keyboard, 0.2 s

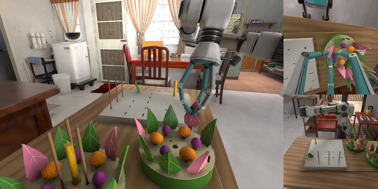R 153 203 391, -20 95 -23, -63 -31 -71, 3, tips 0 -12 199, 5 4 197, -4 2 197. Camera 1105, 0 35 94, 100 0 0

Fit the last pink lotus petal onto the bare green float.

> a1 f3 q1 z35
